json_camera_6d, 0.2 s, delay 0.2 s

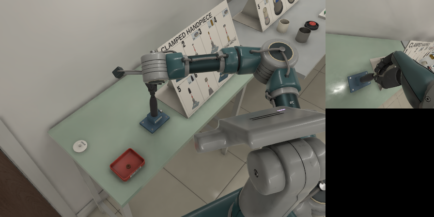R -34 -61 946, 3 64 77, -4 -77 64, 5, tips 16 37 124, 24 57 125, 7 57 125, -10 43 58, -22 41 52. Base. Camera 864, -3 -64 -77
{"arm": {"position": [-0.034, -0.061, 0.946], "rotation": [-0.999, 0.047, -0.002, -0.037, -0.768, 0.640], "gripper": 0.005, "thumb": [0.016, 0.037, 0.124], "index": [0.024, 0.057, 0.125], "middle": [0.007, 0.057, 0.125], "ring": [-0.010, 0.043, 0.058], "little": [-0.022, 0.041, 0.052]}, "base": [0.000, 0.000, 0.000]}

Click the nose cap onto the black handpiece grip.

{"arm": {"position": [-0.034, -0.055, 0.952], "rotation": [-0.999, 0.047, -0.002, -0.037, -0.768, 0.640], "gripper": 0.000, "thumb": [0.016, 0.043, 0.122], "index": [0.023, 0.054, 0.124], "middle": [0.006, 0.054, 0.124], "ring": [-0.010, 0.043, 0.057], "little": [-0.022, 0.041, 0.052]}, "base": [0.000, 0.000, 0.000]}
